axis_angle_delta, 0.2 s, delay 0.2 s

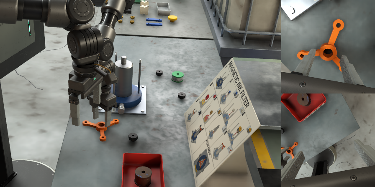R 563 -266 283, 0 0 -100, 0 -100 0, 110. L 470 10 43, 0 0 -100, 93 -37 0, 55. Base. Camera 1039 -1116 947, -30 80 -53, 92 38 5

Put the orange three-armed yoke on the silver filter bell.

right position: 0.0 0.0 0.0
left position: 0.0 0.0 -2.0; rotation: -0.17 0.98 -0.12 0.1
base: 0.0 0.0 0.0
